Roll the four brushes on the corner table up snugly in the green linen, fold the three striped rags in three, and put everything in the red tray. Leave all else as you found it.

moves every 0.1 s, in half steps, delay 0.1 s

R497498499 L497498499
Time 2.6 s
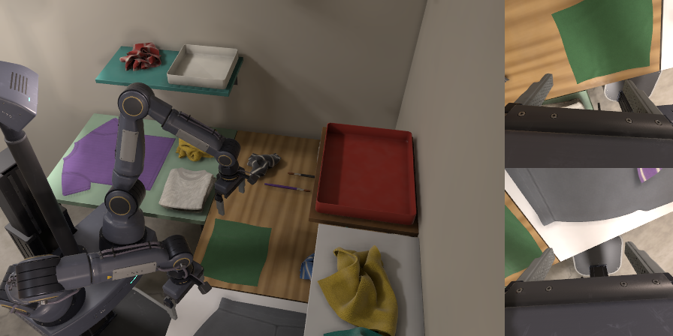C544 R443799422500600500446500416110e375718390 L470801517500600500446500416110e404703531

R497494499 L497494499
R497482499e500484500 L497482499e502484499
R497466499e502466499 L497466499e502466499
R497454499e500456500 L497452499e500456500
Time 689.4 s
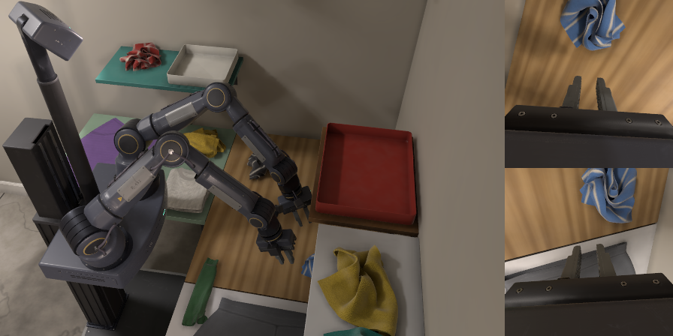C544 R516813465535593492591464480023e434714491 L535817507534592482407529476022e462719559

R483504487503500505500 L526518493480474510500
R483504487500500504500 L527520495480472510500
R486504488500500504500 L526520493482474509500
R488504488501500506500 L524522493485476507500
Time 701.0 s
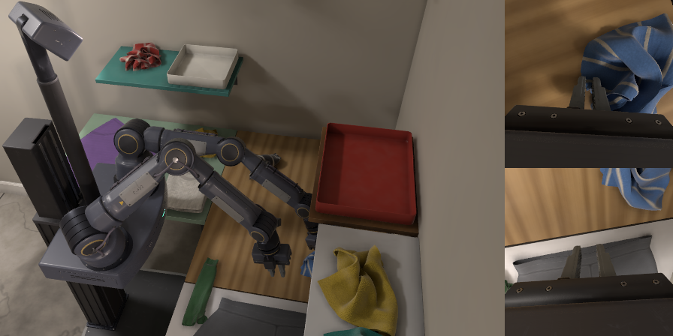C544 R509819457520598496596479480023e438716485 L558847492541586470440501420010e470762541

hold
L493504500501500502497
L495504499501500502506
L496504500501502502497
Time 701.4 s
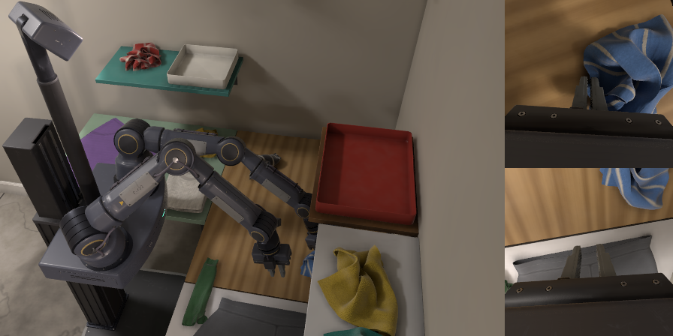C544 R509819457520598496596479480023e438716485 L558847492541586470440500420004e470762541

hold
L495504499500500500497
hold
hold
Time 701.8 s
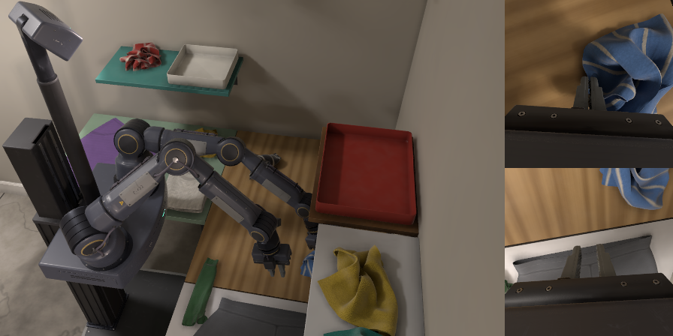C544 R509819457520598496596479480023e438716485 L558847492541586470440500420002e470762541

hold
hold
L496504500501500502506
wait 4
L495496503
L495488510
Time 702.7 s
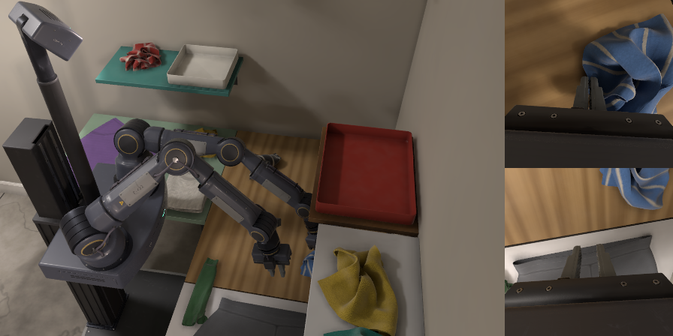C544 R509819457520598496596479480023e438716485 L558847492540586470440500420002e470762541

L495480515
L496474516
L494476520501498502500
L494480525502494503500
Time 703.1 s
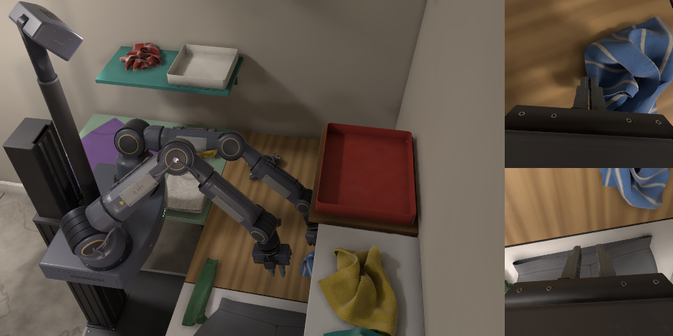C544 R509819457520598496596479480023e438716485 L557844495540587470440500420002e471758544

L491480531503492505500
L487480536503492505500
L485480542503492505500
L485482542504492507500
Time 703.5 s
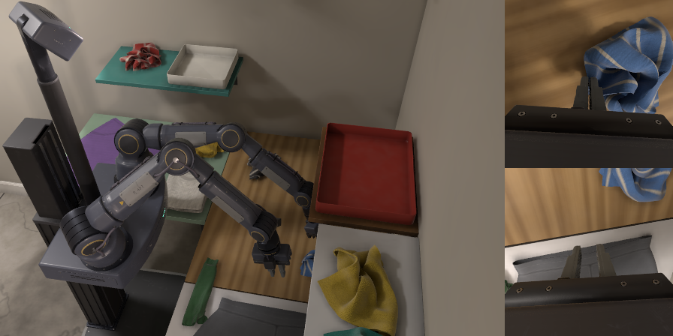C544 R509819457520598496596479480023e438716485 L556840501539588474444500417002e471751548

L485480544504492507500e498476527
L485482544503492505500
L484484543503492505500
L484484540503492505500
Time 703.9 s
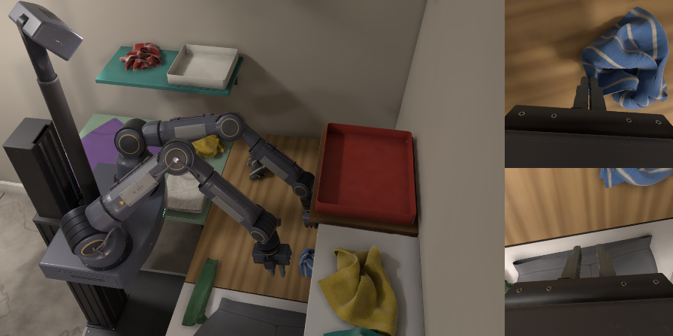C544 R509819457520598496596479480023e438716485 L553837511536591478449500414002e470744554

R497498499 L487486536503492505500
L488488531503494505500
L492492517502496503500
hold
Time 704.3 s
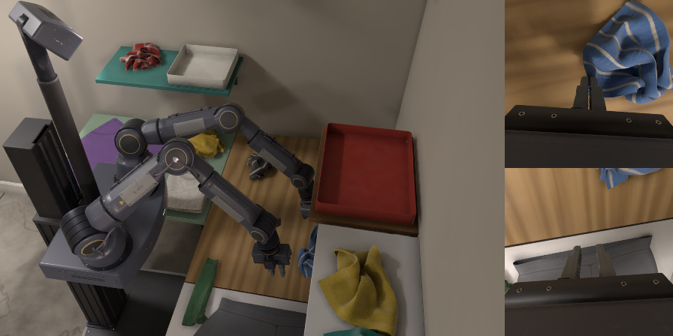C544 R509819458520598496596479480023e438716485 L551834518534592482454500411002e469739557

hold
hold
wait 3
R501498502501500497500
R508496509503500493500
